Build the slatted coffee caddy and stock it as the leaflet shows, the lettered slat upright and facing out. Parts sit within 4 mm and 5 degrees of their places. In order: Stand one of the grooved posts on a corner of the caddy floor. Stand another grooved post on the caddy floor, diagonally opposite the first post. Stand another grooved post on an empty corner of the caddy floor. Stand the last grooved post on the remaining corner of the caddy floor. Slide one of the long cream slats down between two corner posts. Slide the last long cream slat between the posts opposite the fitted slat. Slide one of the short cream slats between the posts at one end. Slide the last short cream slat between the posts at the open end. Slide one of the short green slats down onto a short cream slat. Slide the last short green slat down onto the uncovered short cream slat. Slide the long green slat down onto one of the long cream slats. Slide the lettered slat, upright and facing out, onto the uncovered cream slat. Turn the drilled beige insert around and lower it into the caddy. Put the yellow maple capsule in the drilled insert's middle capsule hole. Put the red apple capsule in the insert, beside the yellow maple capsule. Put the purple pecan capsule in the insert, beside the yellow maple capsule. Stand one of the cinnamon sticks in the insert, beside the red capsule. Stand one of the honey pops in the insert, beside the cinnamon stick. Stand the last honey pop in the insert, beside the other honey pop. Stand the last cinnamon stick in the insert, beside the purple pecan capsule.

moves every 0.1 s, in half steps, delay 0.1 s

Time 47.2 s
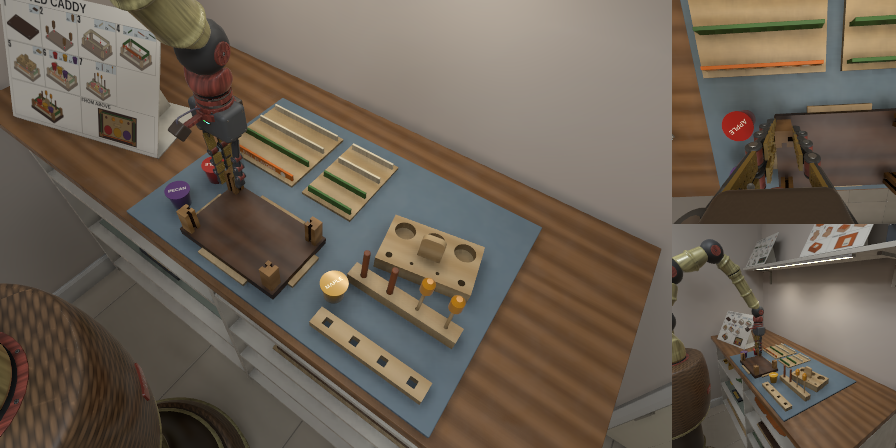C552 R452659395500600500580500441023e422507338

R500498497
hold
hold
R500498497500500500512
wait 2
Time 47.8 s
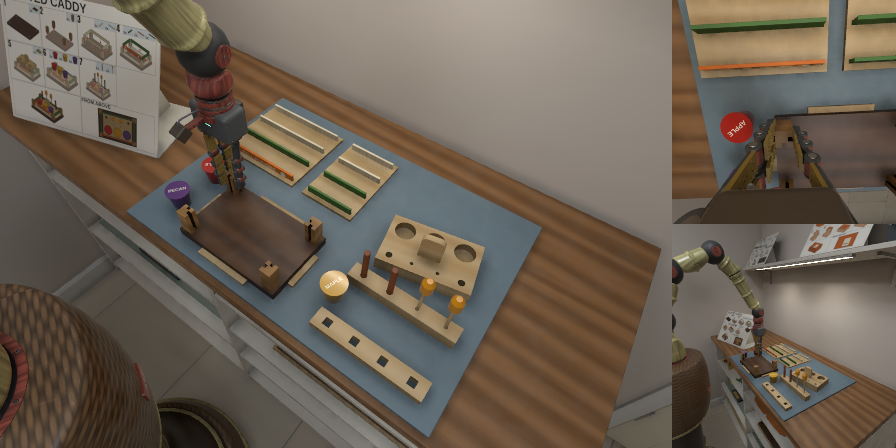C552 R453660395500600500580500441023e422507338

hold
hold
R497496497
R497492497
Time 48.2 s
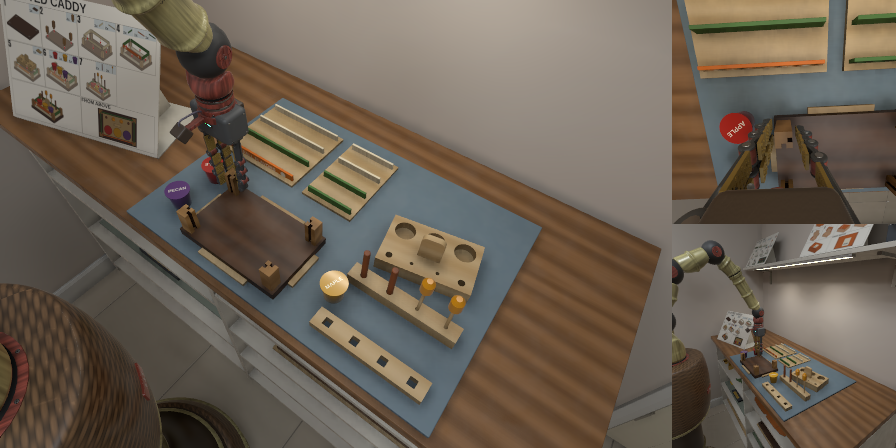C552 R453660396500600500580500441035e422507338

R499484496
R500468497
R500448497
R500446500500498500500
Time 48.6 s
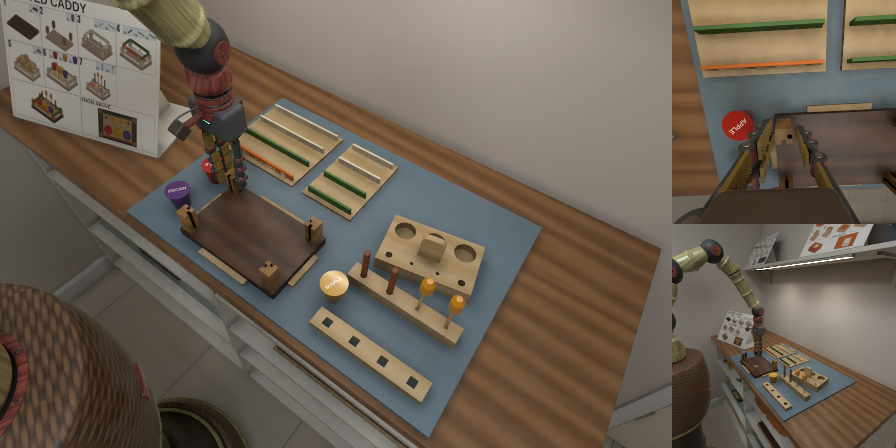C552 R453657395500600500581500441035e421506337

R500462500500496500500
R506480510500490500500
R515490526500480500500
R526496544500466500497
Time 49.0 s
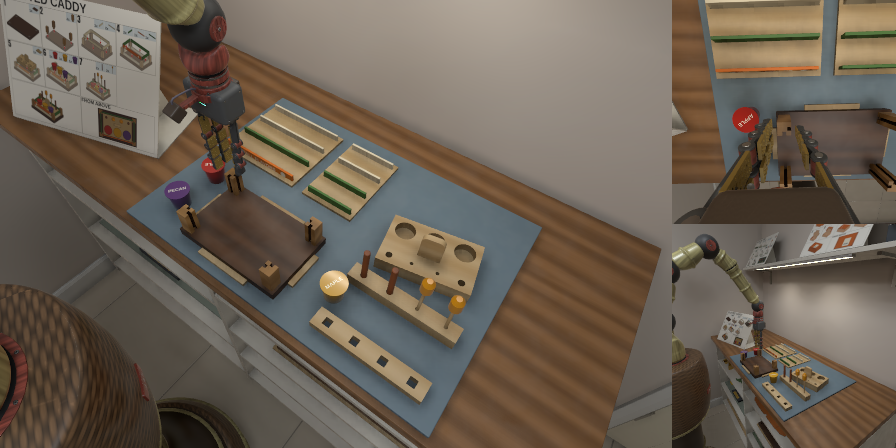C552 R453649397500600500583500444035e420502334

R533496559500454500500
R538496567500448500500
R541496570501444499500
R541496570501442499500
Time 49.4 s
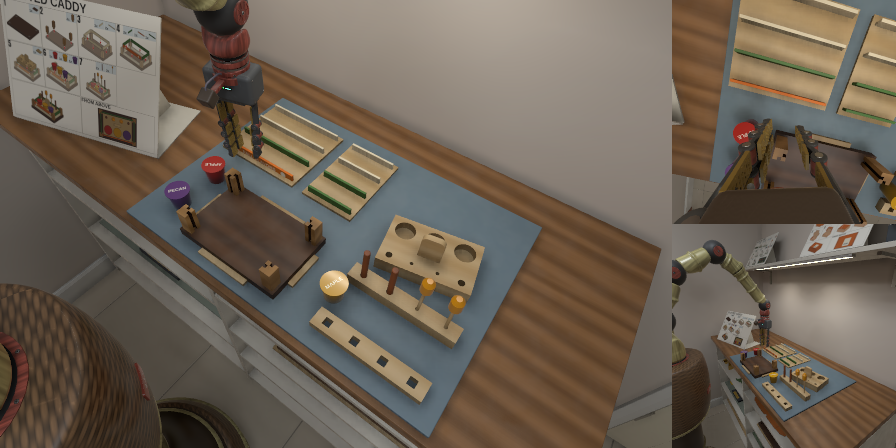C552 R460649409499600499596501472035e424508341

R541496573501442499496
R541496573501442499495
R541496573503442500500
R542496572503442500500
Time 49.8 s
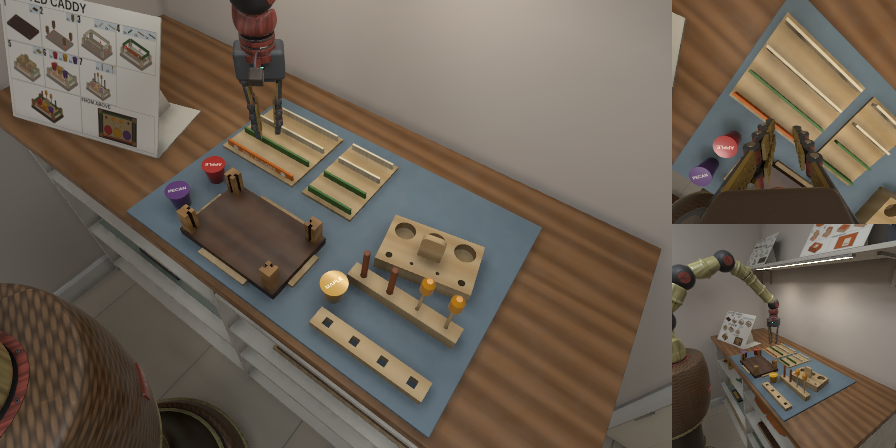C552 R470649426499600498599501516027e429517351

R542496572501442499500
R541502573503444497496
R540514572504444499500
R536528562503450500500
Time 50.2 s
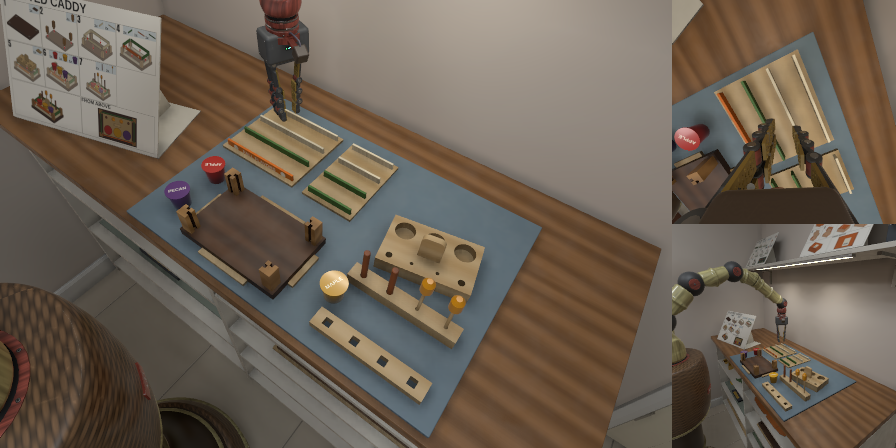C552 R479650442499600499583501556024e435530360

R528538550501460499500
R518536532503472497500
R509522516503484497500
R503506503
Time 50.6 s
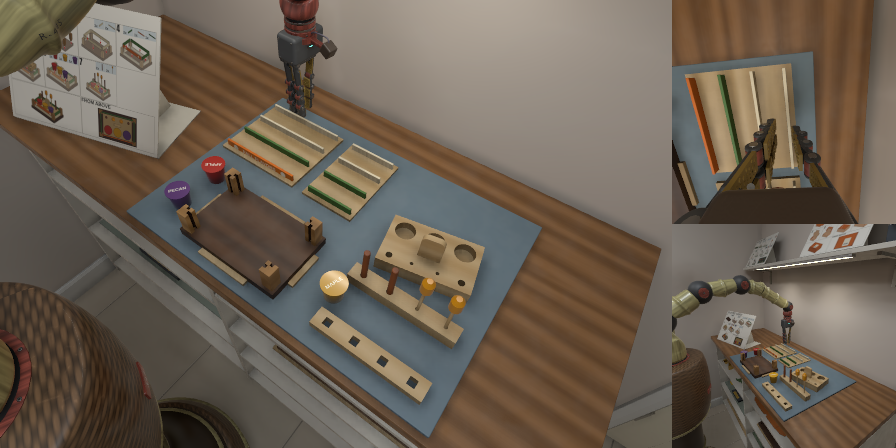C552 R486658454499600499561501579023e439546368

R500500497503498500500
R499498496
hold
hold
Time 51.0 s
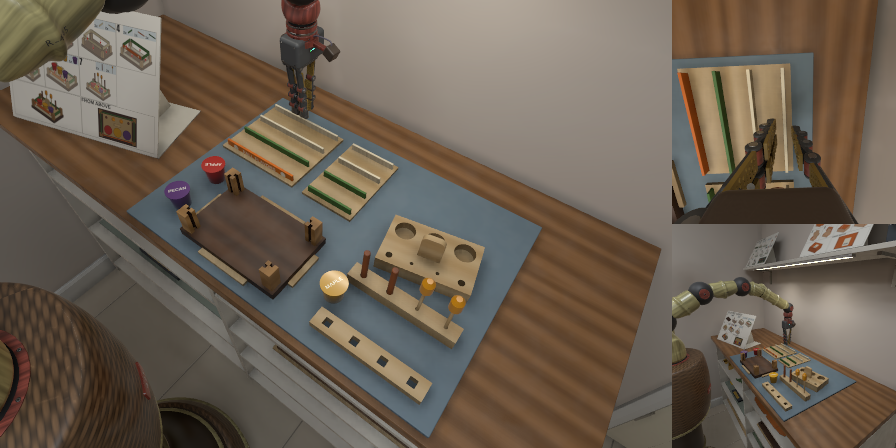C552 R486659455500600500559500581023e439548369

hold
R499504499
R500512497
R500528497
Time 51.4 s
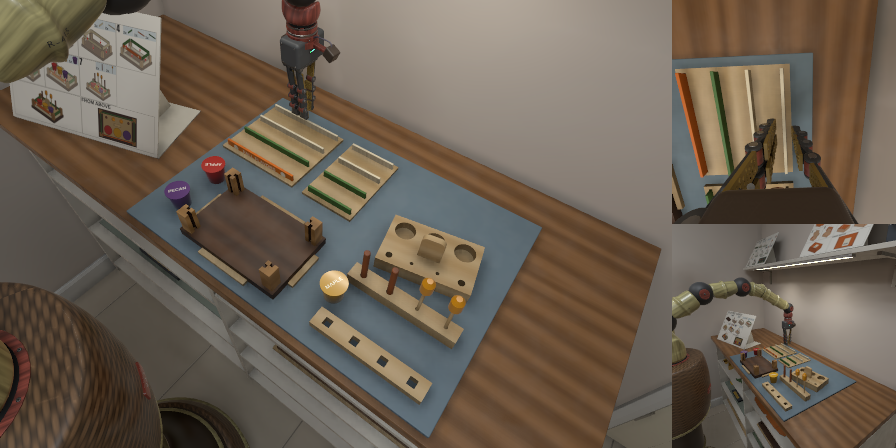C552 R486660455500600500559500581023e439549369

R500538497
R499534496
R498520494500500500477
hold
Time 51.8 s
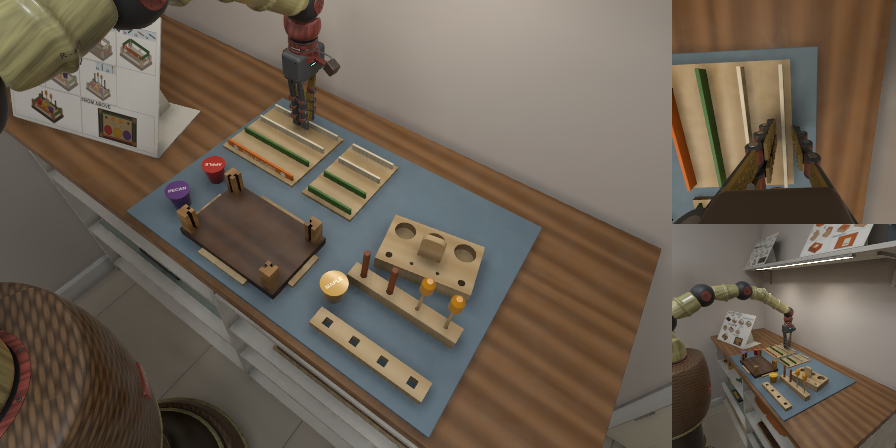C552 R487668455499600500559501581023e440554370

R497496497
hold
hold
hold
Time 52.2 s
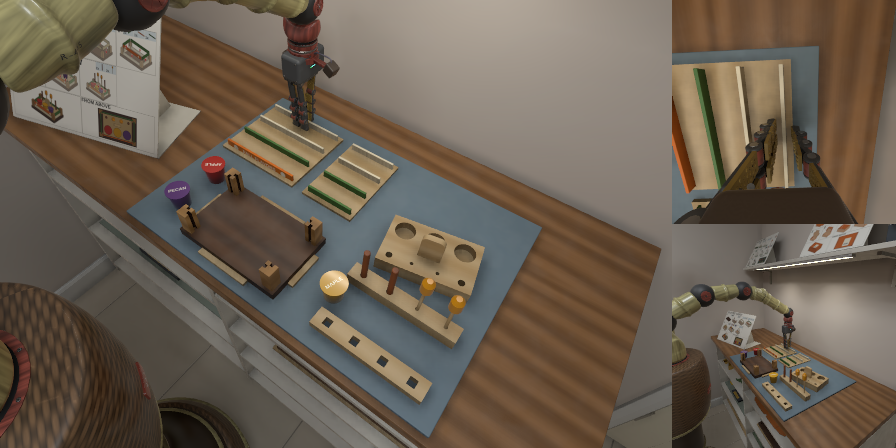C552 R486669455500600500559500581019e440554371

hold
hold
hold
hold
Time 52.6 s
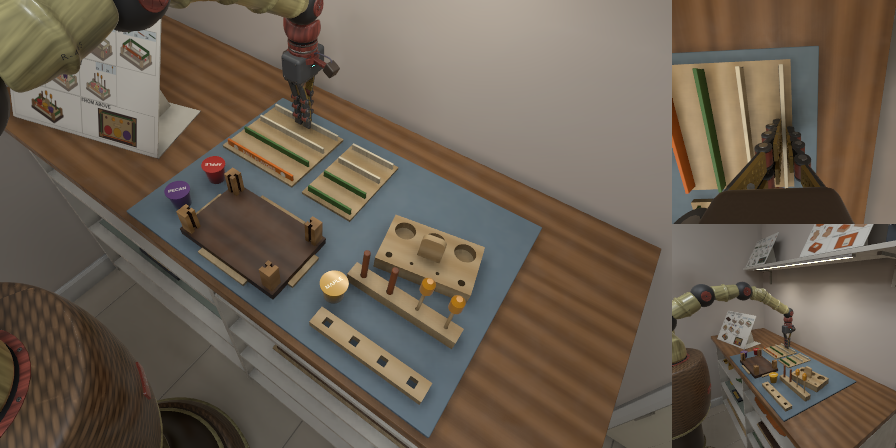C552 R486669455500600500559501581005e440554371

R499494496
R499488496
R499476496
R499450490
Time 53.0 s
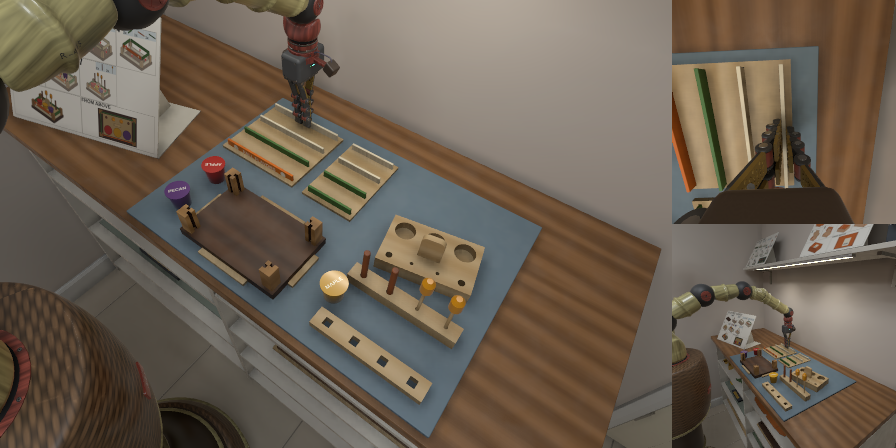C552 R487668455500600500559500581005e440554370

R496428480
R491416454
R486422427
R483444400
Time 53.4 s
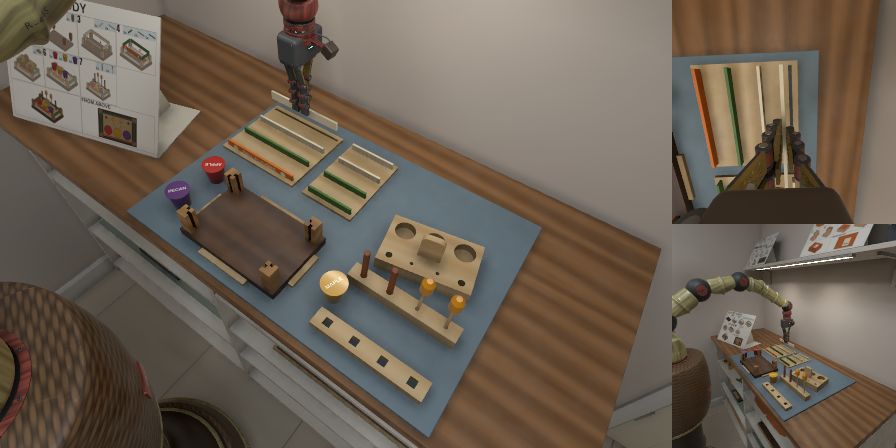C552 R485653449500600501559499581005e438541366

R482470380
R482490371
R481496370
R479498368
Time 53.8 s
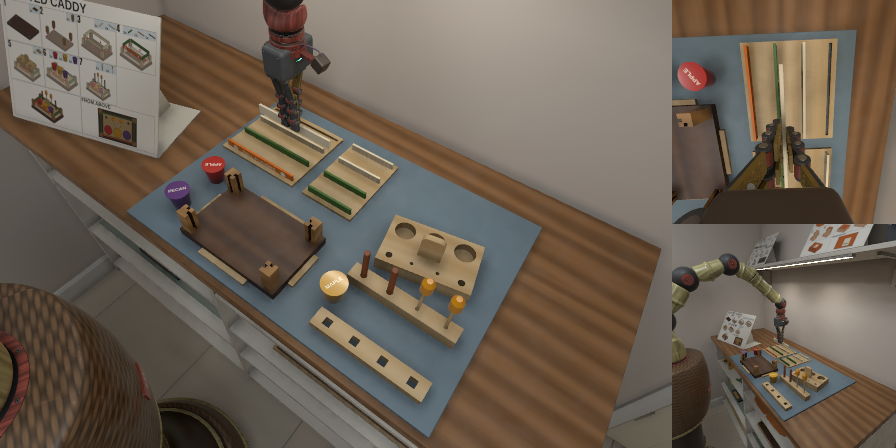C552 R481648424500600501559499581005e435520351

R477498368
R477496368
R479496374
R482498393
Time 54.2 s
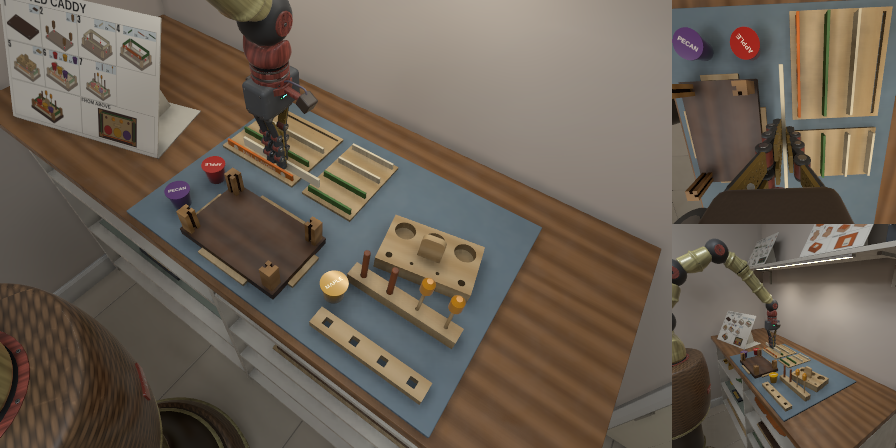C552 R476648396500600501559499581005e431507335

R487498416
R492498449
R496498474
R499500490
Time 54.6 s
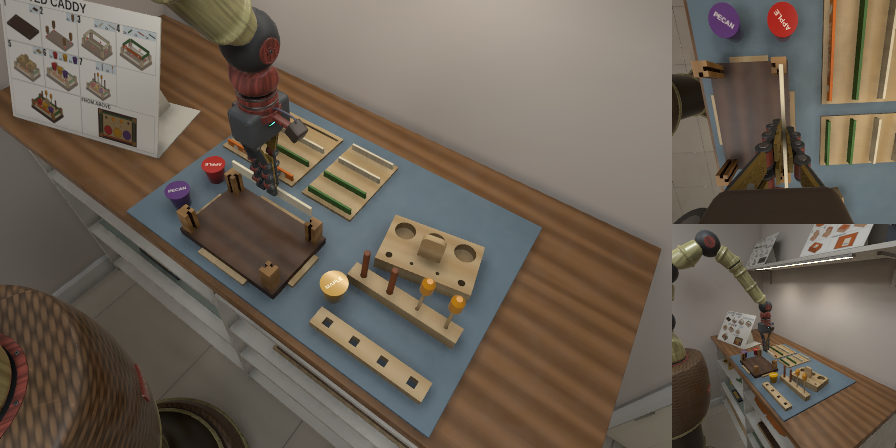C552 R474648381500600500559500581005e429501325

hold
R499500496
hold
hold
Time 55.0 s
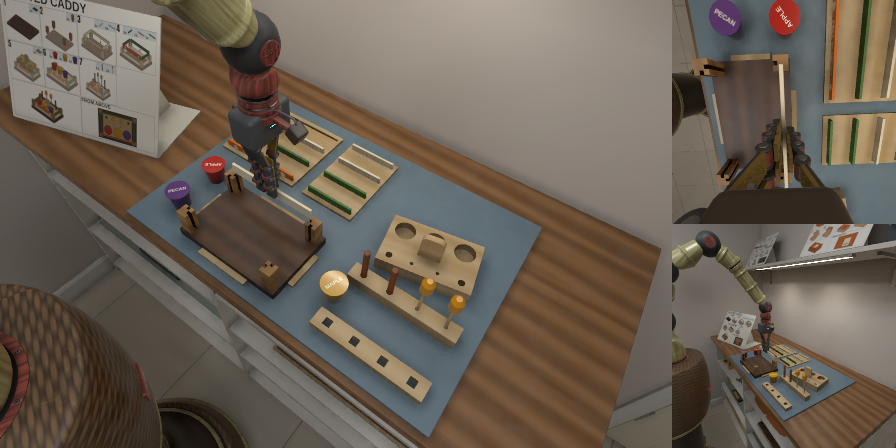C552 R474648380500600500559501581005e429501325

hold
R499504499
R499510499
R497510497
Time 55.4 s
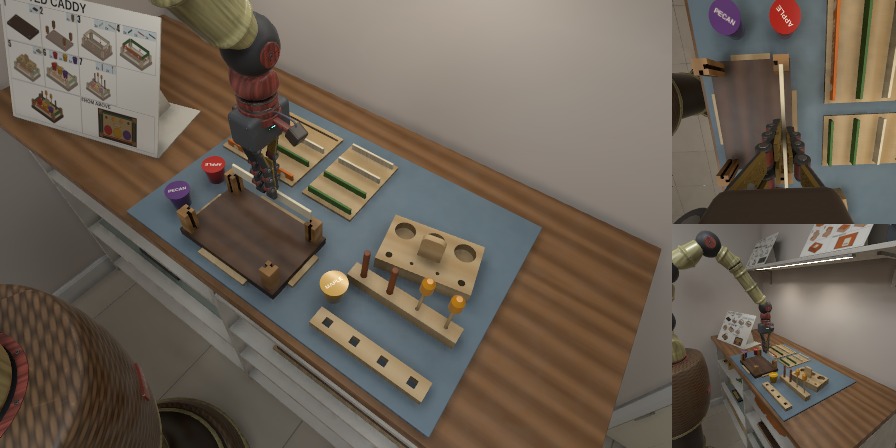C552 R474649380499600500559501581005e429501325

R499506499
R497508497
R499508496
R500504497
